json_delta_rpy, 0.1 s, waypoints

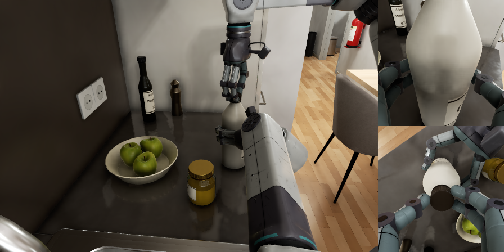R 519 -344 233, 0 2 -100, 45 89 1, 27, tips 0 -23 145, 12 21 146, -12 22 147. L 518 -337 120, 38 -88 -30, -92 -40 0, 72, tips 0 46 145, 12 -43 147, -12 -43 147. Camera 550 315 492, 14 -87 -48, -99 -13 -4

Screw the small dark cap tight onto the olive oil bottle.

{"right": {"position": {"x": 0.0, "y": 0.4, "z": 15.4}, "rotation": {"roll": 0.0, "pitch": 0.0, "yaw": -0.1}, "grip": 0.40, "thumb": {"thumb_x": 0.0, "thumb_y": -13.5, "thumb_z": 0.0}, "index": {"index_x": 0.0, "index_y": 16.6, "index_z": 0.1}, "middle": {"middle_x": 0.0, "middle_y": 12.7, "middle_z": 0.0}}, "left": {"position": {"x": -8.5, "y": 21.0, "z": 1.4}, "rotation": {"roll": -0.3, "pitch": -0.4, "yaw": 0.8}, "grip": 0.74, "thumb": {"thumb_x": 0.0, "thumb_y": 14.2, "thumb_z": 0.0}, "index": {"index_x": 0.0, "index_y": -12.2, "index_z": 0.0}, "middle": {"middle_x": 0.0, "middle_y": -12.8, "middle_z": 0.0}}}
